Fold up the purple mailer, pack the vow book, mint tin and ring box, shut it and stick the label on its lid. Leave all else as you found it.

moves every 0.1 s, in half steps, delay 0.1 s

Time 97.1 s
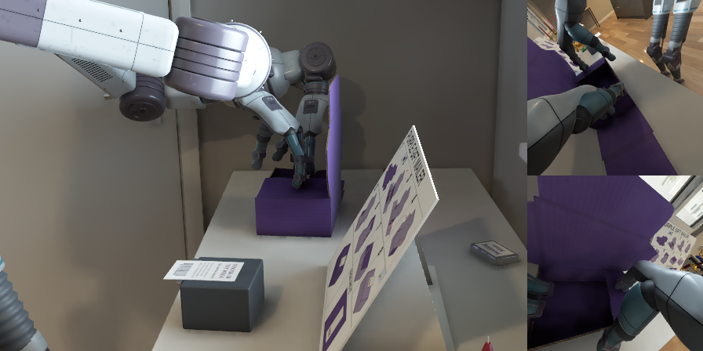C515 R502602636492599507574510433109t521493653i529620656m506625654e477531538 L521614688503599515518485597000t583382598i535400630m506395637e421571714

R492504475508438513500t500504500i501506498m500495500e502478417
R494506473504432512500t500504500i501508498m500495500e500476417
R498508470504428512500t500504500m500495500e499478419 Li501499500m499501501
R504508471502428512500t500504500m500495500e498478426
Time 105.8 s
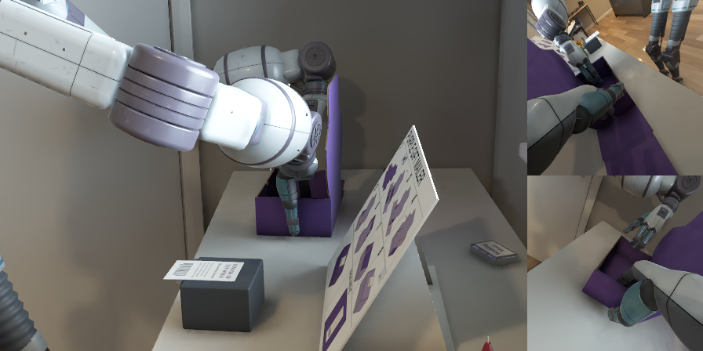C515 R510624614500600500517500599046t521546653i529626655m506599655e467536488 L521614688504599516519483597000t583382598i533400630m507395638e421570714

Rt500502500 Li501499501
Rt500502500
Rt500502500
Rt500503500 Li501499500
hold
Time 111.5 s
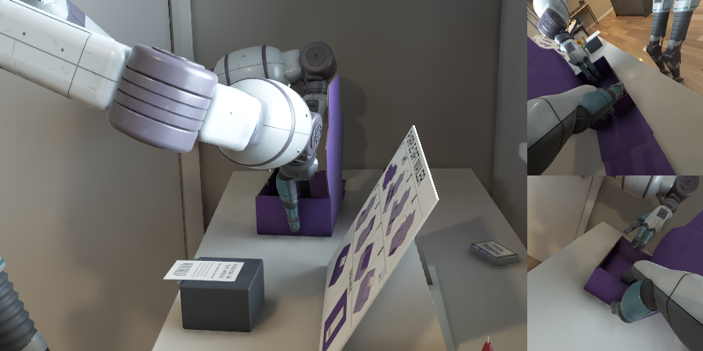C515 R510624613500600501516499599019t522560649i530601658m505598657e467536486 L521614688504599516518483597000t583382598i533399630m507395637e421570714

L504480501i501500500m500499500
L500476500500498498500e499480518
L486476498499494494500e473476536
L473478498497490490500e453486539
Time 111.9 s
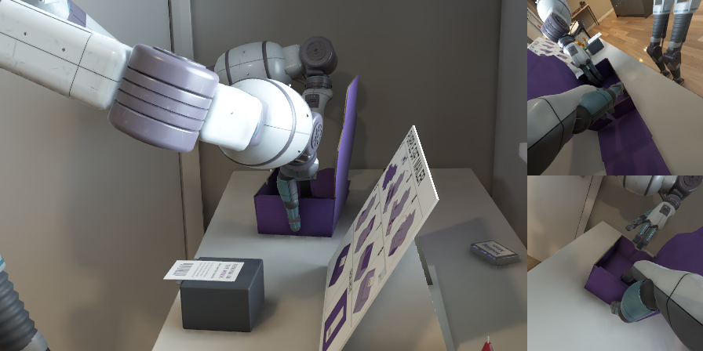C515 R510624613500600501517499599019t522560649i530601658m505598657e467536486 L522610688504599516518483597000t583382598i534399630m507395637e421568716

L473486496497490490500i499500500
L481490497497492492500
L492494497497496496500
hold
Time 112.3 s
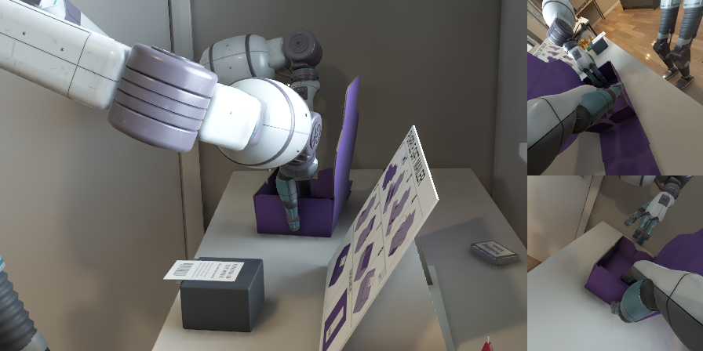C515 R510624613500600501517499599019t523561649i530601658m505598657e467536486 L517606688510598515510484598000t583382598i533399630m507394637e413567722

hold
hold
hold
L500502500
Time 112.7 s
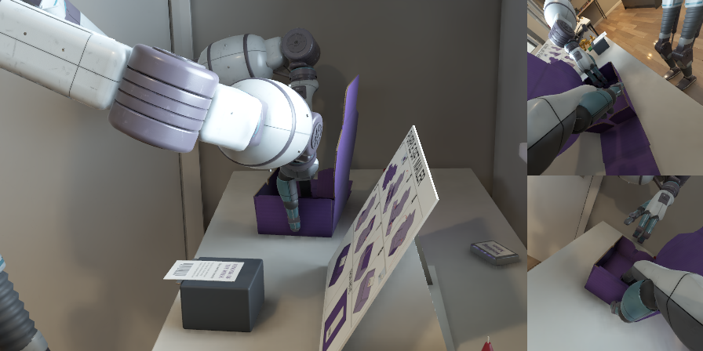C515 R510624613500600501517499599019t523561649i530601658m505598657e467536486 L517606687510598515509484598000t583382598i533399630m507394637e412567722

hold
L500500500
L498498498
hold
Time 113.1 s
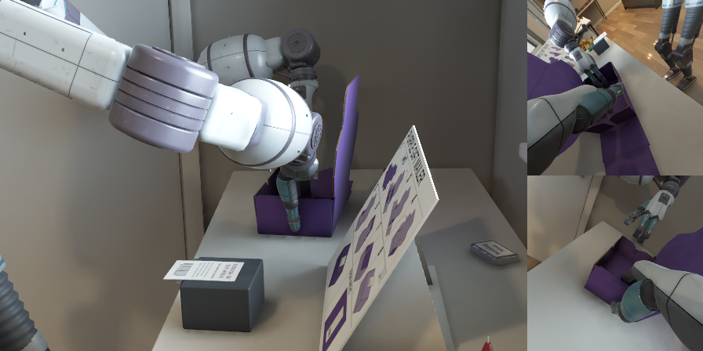C515 R510624613500600501517499599019t523561649i530601658m505598657e467536486 L517606687510598515509485598000t583382598i533399630m507394637e412567722

L498500500
hold
L500500500
Rt500498500i500514498m501492497
R500502502t500503498i500508499m501487496
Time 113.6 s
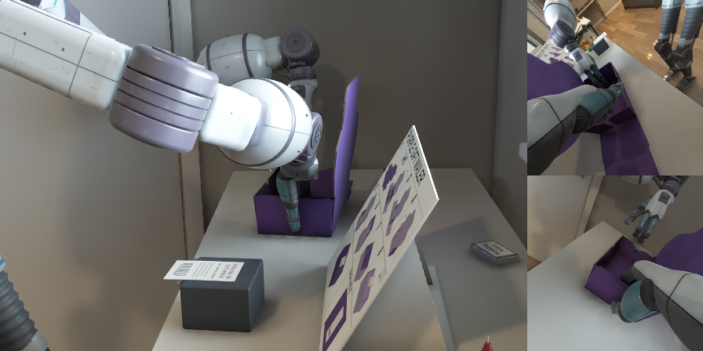C515 R510624613500600501517499599019t523561649i530601658m505598657e467536486 L517606687510598515509485598000t583382598i533399630m507394637e412567723

R501502504500500502500t502516492i499495500m501484495
R501502506502500500500t503526487i499484500m501484496
R501500506t503525487m501485496
R501500506502502500500t502520489
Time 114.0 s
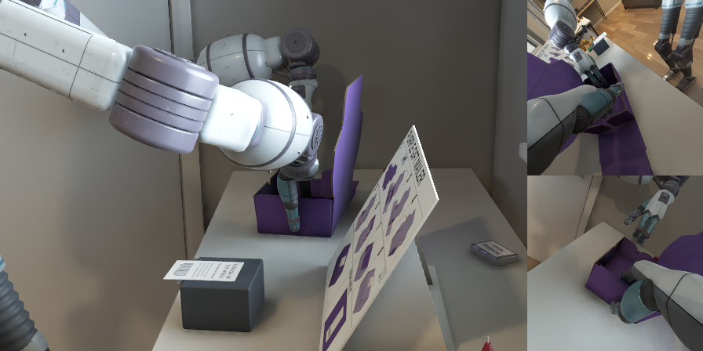C515 R510624613500600502516498599016t524562648i529601657m505595655e467537487 L517606687510598515509485598000t583382598i533399630m507394637e412567722

R501500506504502501500t500517490i500494499m501486496
R501502506t500522491i500488497m501480496
R503500506502500500500t498516496i500494498m501483498
R501500506t498507499i501501499m500489499
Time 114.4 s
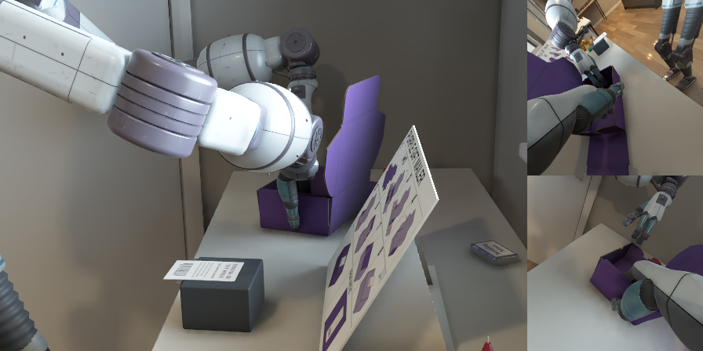C515 R510624615500600504517496598004t525568647i529596656m506588654e466538487 L517606687510598515509485598000t583382598i533399630m507394637e412567722

R501500506504500499500t497501500i501507499m500492498
R501500506t496496501i501509500m500494498
R501500504502500500500t496495502i501509500m501495499
R501500506502500500500t497495502i500507500
